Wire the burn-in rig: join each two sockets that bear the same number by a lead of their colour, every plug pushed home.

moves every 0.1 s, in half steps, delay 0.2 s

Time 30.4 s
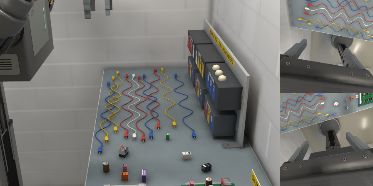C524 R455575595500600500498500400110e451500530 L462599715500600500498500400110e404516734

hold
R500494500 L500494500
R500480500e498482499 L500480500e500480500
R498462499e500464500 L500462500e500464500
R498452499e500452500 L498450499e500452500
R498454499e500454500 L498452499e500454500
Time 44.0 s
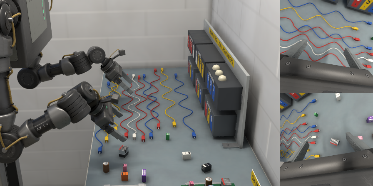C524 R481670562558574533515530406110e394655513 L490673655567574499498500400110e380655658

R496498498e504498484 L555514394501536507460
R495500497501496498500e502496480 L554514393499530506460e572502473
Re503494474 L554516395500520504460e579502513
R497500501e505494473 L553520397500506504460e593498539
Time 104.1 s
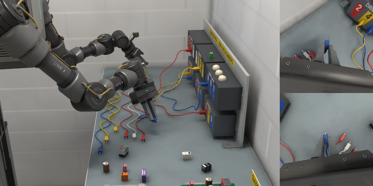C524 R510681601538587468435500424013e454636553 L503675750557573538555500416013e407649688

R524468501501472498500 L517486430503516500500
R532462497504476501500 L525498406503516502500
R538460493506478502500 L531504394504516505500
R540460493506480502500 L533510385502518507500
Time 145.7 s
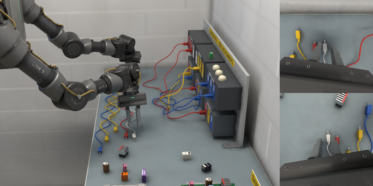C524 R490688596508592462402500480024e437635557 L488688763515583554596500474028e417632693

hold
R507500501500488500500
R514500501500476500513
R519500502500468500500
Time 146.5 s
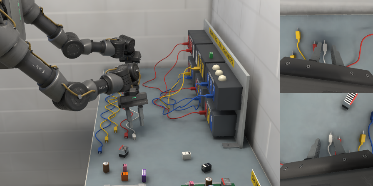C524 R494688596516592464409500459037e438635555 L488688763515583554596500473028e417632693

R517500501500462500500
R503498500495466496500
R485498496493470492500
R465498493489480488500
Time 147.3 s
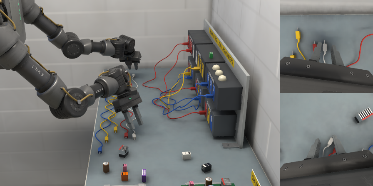C524 R491688595537587467432500427037e436639547 L488688763515583554596500473028e417632693

hold
hold
hold
R523500500505506507500 L498498499
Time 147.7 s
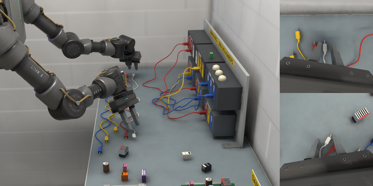C524 R490688595537587466432500426037e436639547 L488688763515583554596500473028e417632693

R544502499511512512487 L498498499498502499509
R546502501514520514500
R527502501513526510500 L500502500500500500500
R503500502506532505500
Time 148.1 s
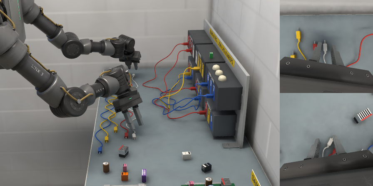C524 R496688595531590468428500430032e439636550 L488688763515583553596500473033e416632693

R486498502502536501500
R477498500500538500500 L500498500
R476496501501538498500 L500498500500498500500
R474498500500538500500
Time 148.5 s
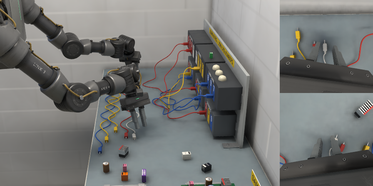C524 R496688595520592466414500449024e439635554 L488688763515583554596500473037e417632693

R476500501500536500500
R479500501500532500500
R484498500498524499500 L500500500
R491498498498514499500
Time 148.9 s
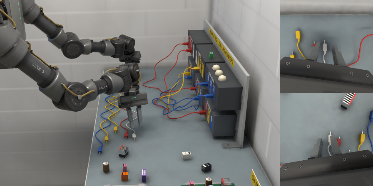C524 R491688595510592463404500472024e437635557 L488688763515583554597500474037e417632693

hold
hold
R500500500
hold
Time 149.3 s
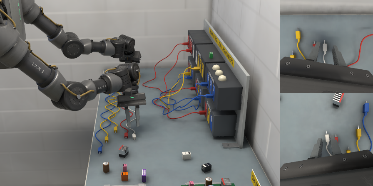C524 R490688595508592461402500481024e436635557 L488688763515583554597500474037e417632693

R504500501500494500500
R510500500500484500500
R516500502500472500513 L500500500500498500491
R520502503500466500500
R522502502500462500500
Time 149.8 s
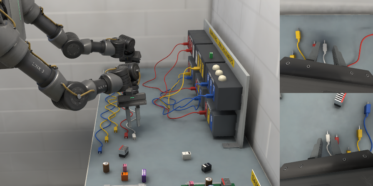C524 R491688596510592462403500474024e437635557 L488688763515583554597500474037e417632693

R522502502500462500500
R520500503500462500500
R520500503500462500500
R512502502497464498500 L500500497501502498500
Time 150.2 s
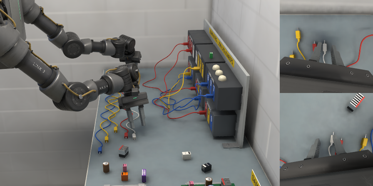C524 R495689596520592466413500450037e439635554 L488688763514583554597500475028e418632693

R496500499494468495500
R475498493492476491500 L500500500
R458496489489484488500 L500498503502502501500
R459498490490492490500
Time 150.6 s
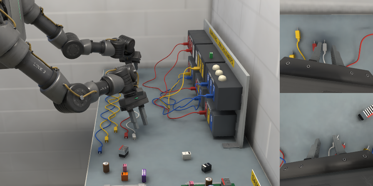C524 R497689596530590469428500430037e438637549 L488688763515583554597499474028e417632692

R477500494
R494500498498500499500
hold
hold
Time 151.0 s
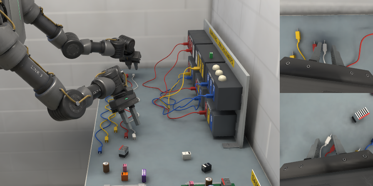C524 R490688595537587467432501426037e436639546 L488688763515582555596500473028e417632693

hold
hold
R527502504505504507500
R554504510513510513487e531472532
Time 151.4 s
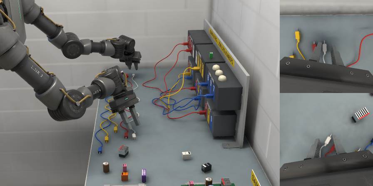C524 R490688595537587466432500426037e436639546 L488688763515582555596500473028e417632693

R554502510514518514500
R529502508510524510500
R503500502506532505500
R483496499503536500500
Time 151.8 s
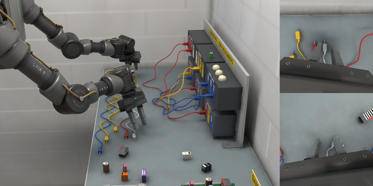C524 R499689596527591470426500433026e441634553 L488688763515582555596500473028e417632693

R473498496501538498500
R473498496500538500500
R474498494500540500500
R474498497500538500500
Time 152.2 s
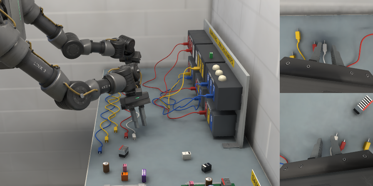C524 R496689596518592466412500453024e439634556 L488688763515582555596500473028e417632693

R477498497498532499500
R481498498497524500500
R490498497500514500500
R496500499500506500500
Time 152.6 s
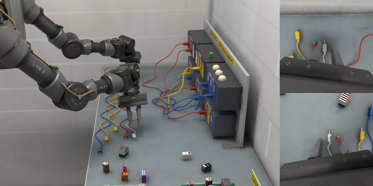C524 R491688596509592462403500476024e437635558 L488688763515582555596500473028e417632693

hold
hold
hold
R503518500 L501518498
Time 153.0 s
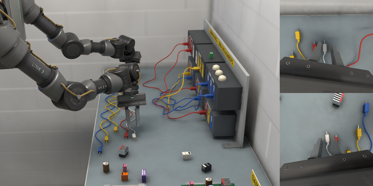C524 R490688595507592461402500481024e436635558 L488688763515582555596500473028e417632693

R503536500 L502536497498500499500
R503544500 L504544498
R503538500 L503538500
R500528500503500500500 L503526500
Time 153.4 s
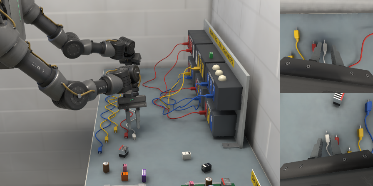C524 R490693595508592461402500481024e437634558 L488693763515583554596500473028e418631692

R500518500 L500516500
R498508499 L498508499
R500502500500500500500
hold
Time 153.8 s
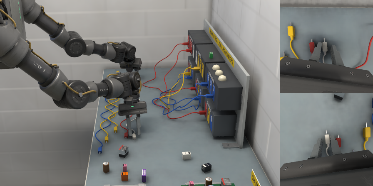C524 R490698595507592462402500481024e438634558 L489698763516583554596500473028e420630692

R500500500500500500476 L500500500500500500472
L500500500
hold
hold
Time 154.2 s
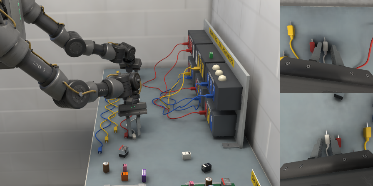C524 R490698595507592462402500481023e438634558 L488698763516583554596500473028e420630692

hold
hold
hold
hold
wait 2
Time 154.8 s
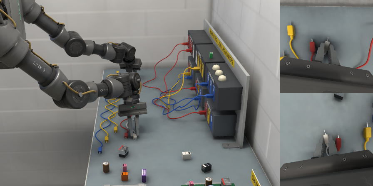C524 R490698595507592462402500481013e438634558 L489698763516583554596500473013e420630692

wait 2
R500478500 L500478500
R500458500500498500500 L500456500
R503450500500490500500 L500440497502506501500
R502456497497482500500 L499438494503512500500
R507464498496472499500 L499440492507518498500
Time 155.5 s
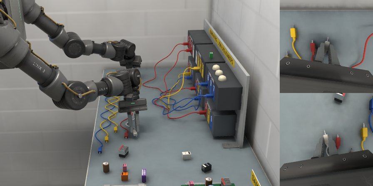C524 R491692596509592463402500478013e437635557 L489691763516583554596500472013e418632692

R508474499496464499500 L499444492508522496500
R510480500498460499500 L499446492508526496500
R511482499498460499500 L499444492508526496500
R511482499498460499500 L499444489508526496500
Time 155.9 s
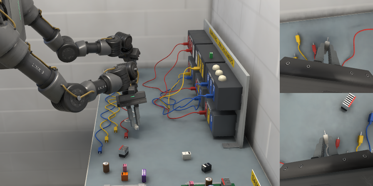C524 R492686595518591463410500456013e437636554 L489679761526580555591500458013e409637693

R510482497496460499500 L499444489507526495500
R510480497497460498500 L500444490508526493500
R510480497497460498500e497506488 L500444490508526493500
R510482497498460499500 L499444489508526493500
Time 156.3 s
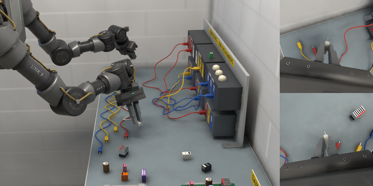C524 R494682595529590468426500433013e436638550 L488668759538576553581499442013e402641693

R510482500498460499500 L499444489507526495500
R511482499498460499500 L500446490507524495500
R511480499498460496500 L500442490506526492500
R510480497498460496500 L500442490506526492500
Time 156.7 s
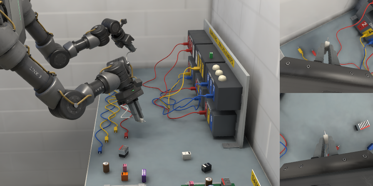C524 R496678595538590477448500415013e435639548 L488657757550571549570500428013e400644689

R510482497500460497500 L499446489506524492500
R510484497498466499500 L499452492505520494500
R508488499498474499500 L499464494504516495500
R504492501498484499500 L500480497502510497500
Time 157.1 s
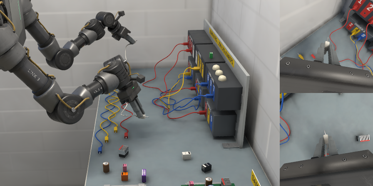C524 R498675594545589487473500404013e434641544 L488646755562567542556499417013e407643680

L500494500
L500500500
hold
hold
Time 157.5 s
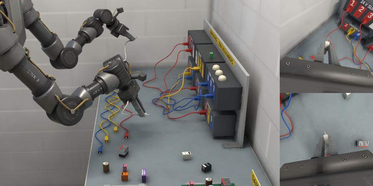C524 R499674595546588490480499402013e434641543 L488643754565565540553500415013e411642677

B503500502
B512500507
B526500516
B541501526
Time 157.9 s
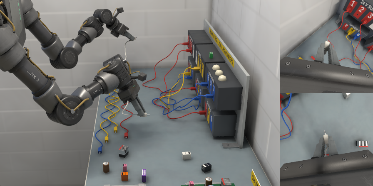C524 R500673595546588490480500402013e436641543 L488643755565565540553500415013e412642678

L509508505499500502500 B553502534
R509506505 B561502537
B563502537
L497498500 B563502537
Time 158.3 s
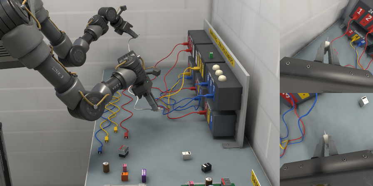C524 R519674611546588494488499401013e459641554 L494643769561565545560499420013e424642685

R497498500 B557502534
B549502528
B535501521
B520501511
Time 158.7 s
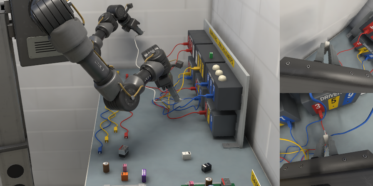C524 R540674632547588498498499400013e485641569 L500644786556566551567499426013e438642696

R492494494502500499500 L495492494
hold
hold
hold
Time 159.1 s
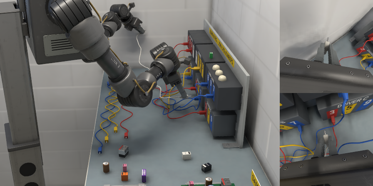C524 R544674636547588500500500400013e491641572 L501643790555566552569499428013e440642699

hold
hold
hold
hold
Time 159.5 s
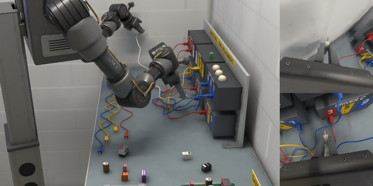C524 R544674636547588499499500400013e491641572 L501644790555566552569499428013e440642699

hold
hold
hold
hold
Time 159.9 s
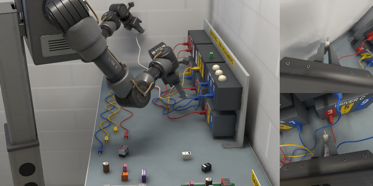C524 R543673635547588500499500400013e490641572 L501643789555565552569499427013e441642699

hold
R496486527511498501500 L514500470497508503500
R494474555523496502500 L532502442495518504500
R493464579531496503500 L547504419492524506500
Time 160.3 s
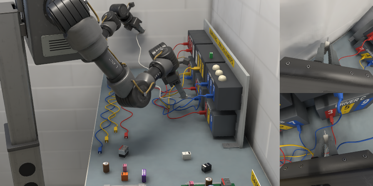C524 R543673637547588502500502400013e491641572 L502643788556566550568499426013e441642698

R494462583535496502500 L552504412492528509500
R492458590538494502500 L554504405492530509500
R492460590537494503500 L554506405492530509500
R493462592537494503500 L555508407494530508500
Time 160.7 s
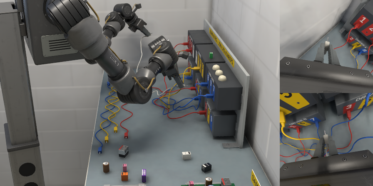C524 R542666654545586523502525403013e492639576 L512644771560571536553499415013e449640689

R497466591537496503500e535474507 L558512407495530509500
R505474587535498505500e538470505 L562516409495528509500
R511480585532498504500 L565520412496528511500
R512484583531500503500 L565524412498528510500
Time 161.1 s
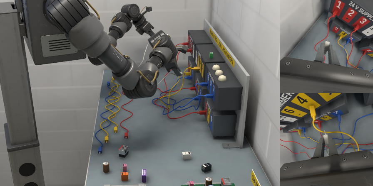C524 R541659672542579545504548412013e498633579 L523646752561576521535498406013e454639682

R512486586531500503500 L565526412499530508500
R514486585531500503500 L563526413499530508500
R514486582531500503500 L563524416499528508500
R512488571527502501500 L556520427498524507500
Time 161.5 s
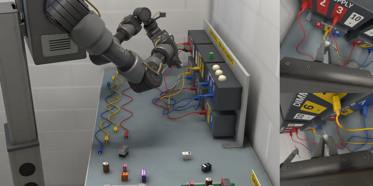C524 R544656689540569560502565424013e502628584 L537652734558581508515499401013e456637679

R509492555521500501500 L544516443499518506500
R504494530e502490514 L523508468500512503500
Re505494503
L500498497
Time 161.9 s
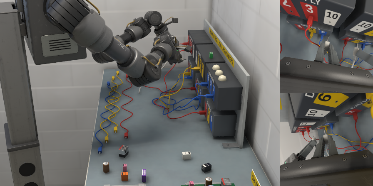C524 R546654701539560570502575434013e501625589 L546655723555583501502499400013e458636678

hold
R502500499 L500500500
hold
hold
